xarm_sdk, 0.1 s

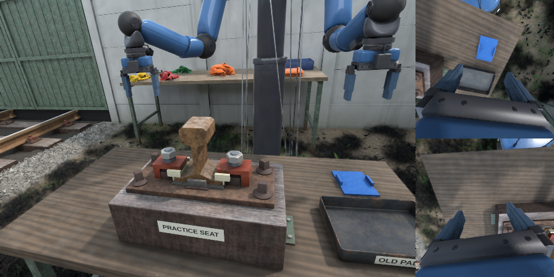R 410 -505 317, 0 0 -100, 0 100 0, 94. L 499 201 300, 0 0 -100, 0 100 0, 94. Base. Camera 1208 -162 486, -91 -14 -40, -12 99 -7
right.set_servo_cartesian([410.4, -504.8, 317.3, -179.9, 0.0, 180.0])
right.set_gripper_position(850)
left.set_servo_cartesian([499.0, 201.3, 300.1, 179.9, 0.1, 179.9])
left.set_gripper_position(850)
base.move(0.0, 0.0, 0.0)

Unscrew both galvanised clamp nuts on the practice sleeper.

right.set_servo_cartesian([411.0, -505.6, 316.5, -180.0, 0.0, 180.0])
left.set_servo_cartesian([499.7, 200.4, 299.9, 179.9, 0.1, 179.9])
base.move(31.2, -43.4, -2.0)
